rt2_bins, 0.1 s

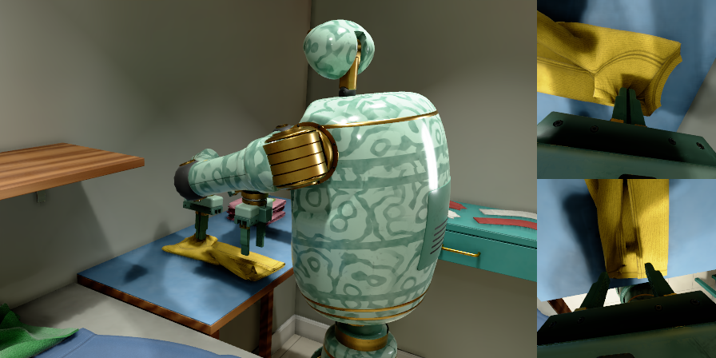R 307 15 73, 1 0 -100, 0 -100 0, 60. L 524 -39 39, 0 10 -99, 100 -1 0, 2. Base. Camera -346 1035 566, 50 -83 -25, -85 -52 4

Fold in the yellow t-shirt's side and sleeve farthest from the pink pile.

0 128 129 126 128 128 128 116 128 128 128 128 128 128 255 128 128 128
